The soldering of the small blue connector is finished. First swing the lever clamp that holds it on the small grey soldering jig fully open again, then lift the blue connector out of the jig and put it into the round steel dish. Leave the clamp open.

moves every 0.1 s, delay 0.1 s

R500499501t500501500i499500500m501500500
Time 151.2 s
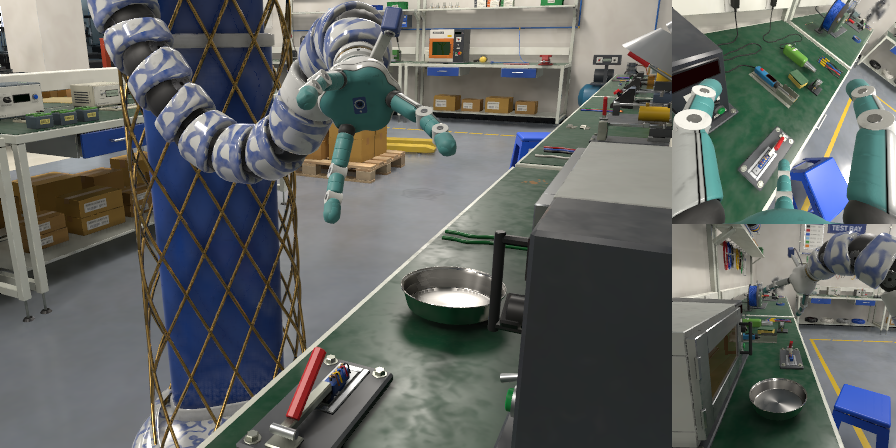C518 R506530396499544410401513508142t500418647i571541647m429541647e481543501

R497505501501496502500t500504501i494497502m506497502
R492512500502490506500t500517505i477487506m523487506
R486518499503484509500t500504500i497498500m503498500
R482521497503481511500t500502499i500500498m500500498
R481521497502479511500t500503497i501500496m499500496
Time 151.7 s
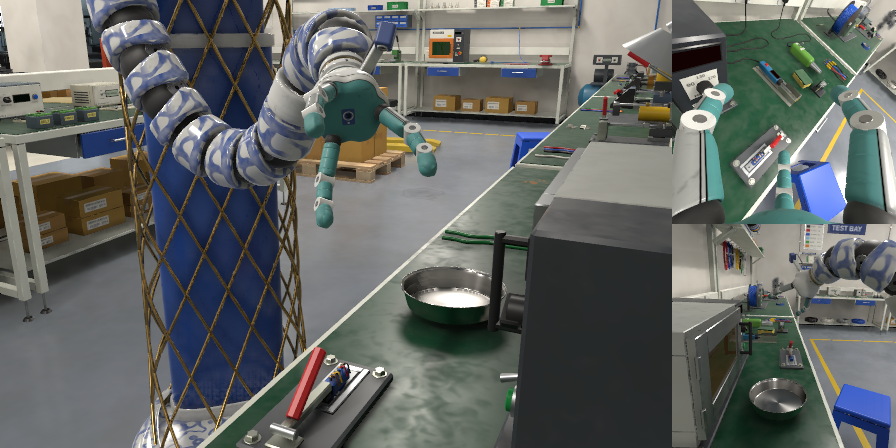C518 R503535396506547412400506496123t500428649i559534650m441534650e476546501

R482522497502478512500t500504500i502501499m498501499
R482524497501478512500t500511502i485491502m515491502
R481524497500478512500t500503499i497498499m503498499
R481523497500478512500t500508498i494496498m506496498
R481524497499478512500t500506498i496498498m504498498
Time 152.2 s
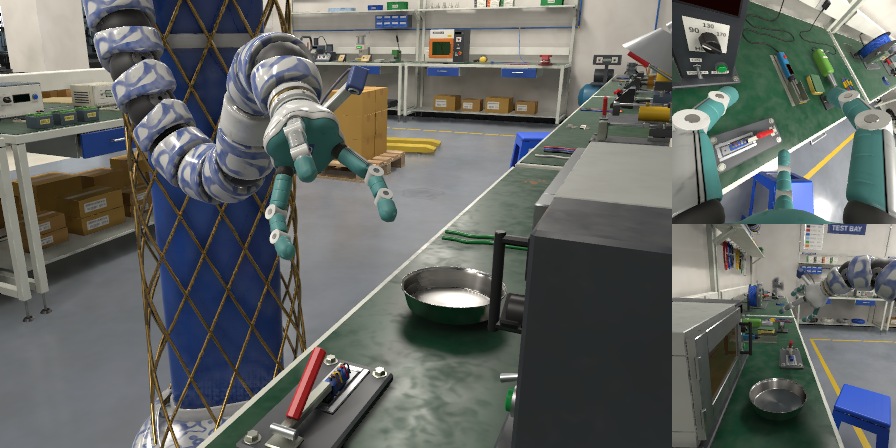C518 R496545394524551418407489466110t500435648i554531648m446531648e461553498

R482525497499477511500t500507499i492496499m508496499
R482525497498477511500t500507500i491495500m509495500
R482523497497477510500t500508500i490494500m510494500
R482523497496477510500t500507500i495497500m505497500
R481524498495477510500t500507500i496498500m504498500
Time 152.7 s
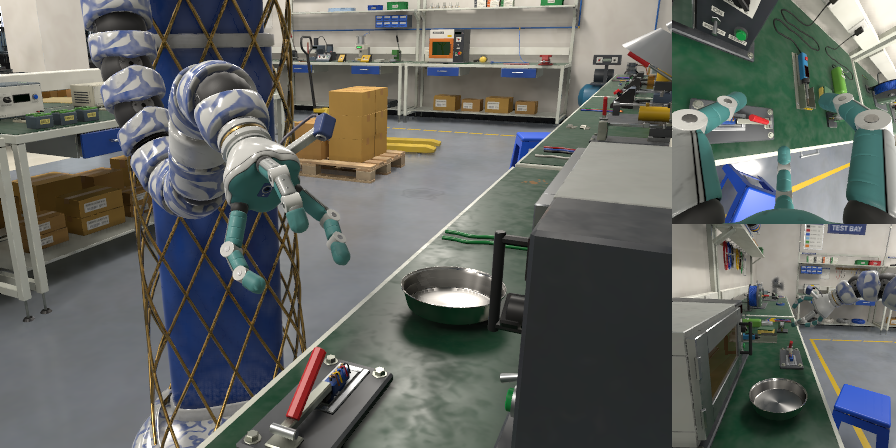C518 R489556393541555427426474438087t500446647i544525647m456525647e444559492

R481525498495477509500t500506500i496498500m504498500
R482524498495479509500
R484521497495480508500t500505500i496497500m504497500
R488516498496485506500t500505500i493496499m507496499
R493510499497491503500t500513498i483490496m517490496e479505492
